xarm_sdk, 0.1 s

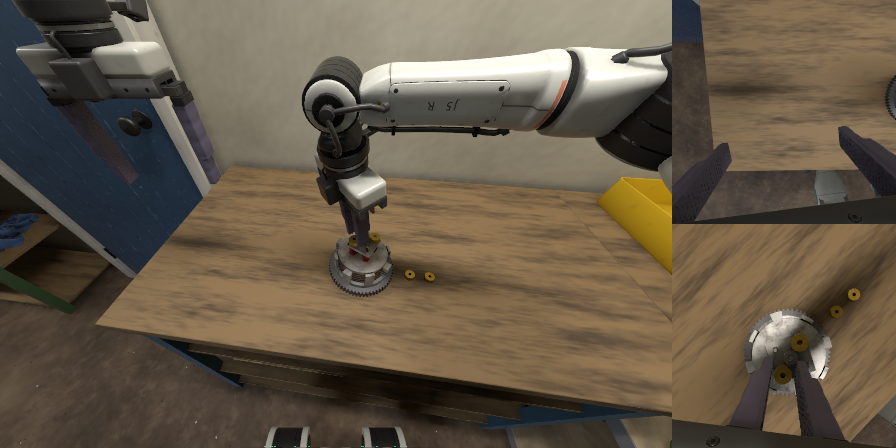R 449 -43 124, 9 -17 -98, -87 -49 0, 26. L 463 269 252, 0 0 -100, 0 -100 0, 128. Base. Head 0 46. Camera 151 0 457, 70 0 -72, 0 -100 0
right.set_servo_cartesian([449.1, -43.0, 123.7, 179.9, -11.3, -60.9])
right.set_gripper_position(175)
left.set_servo_cartesian([462.9, 269.4, 252.2, 180.0, 0.0, 0.0])
left.set_gripper_position(850)
base.move(0.0, 0.0, 0.0)
head.move(0.0, 45.8)

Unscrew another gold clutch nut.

right.set_servo_cartesian([445.5, -44.4, 122.5, 180.0, -11.3, -90.4])
left.set_servo_cartesian([463.1, 269.3, 251.7, 180.0, 0.0, 0.0])
head.move(0.0, 45.6)
